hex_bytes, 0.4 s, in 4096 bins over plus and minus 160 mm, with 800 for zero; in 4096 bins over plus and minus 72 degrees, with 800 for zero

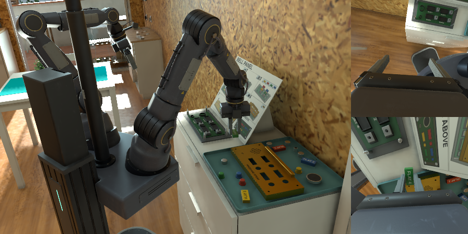R 199 604 1115, 1 100 0, 100 -1 4, 21. L -225 369 1387, 29 95 10, 32 0 -95, 110. Base. Camera 1493, -3 43 90, 100 7 0

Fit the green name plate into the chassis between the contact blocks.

BF252C7FC8087FD75AFFF7FD7FB800800800800000800800800
